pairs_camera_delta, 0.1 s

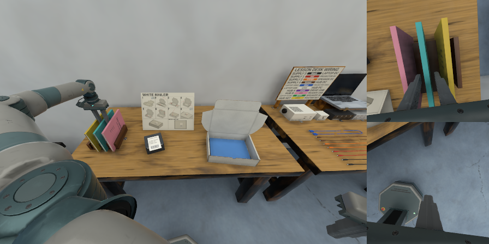R 452 330 367, 0 77 64, 85 34 -41, 0. L -533 4 831, 0 77 64, -100 2 -2, 34. Base. Head 33 40. Camera 707, 0 -76 -65

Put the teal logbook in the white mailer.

R: position x=+0 y=+0 z=+0 rotation rx=+0.0 ry=+0.0 rz=+0.0 | L: position x=+0 y=+1 z=+0 rotation rx=-0.1 ry=+0.0 rz=+0.0 grip=-34 | base forward=+0 left=+0 turn_left=+0.0
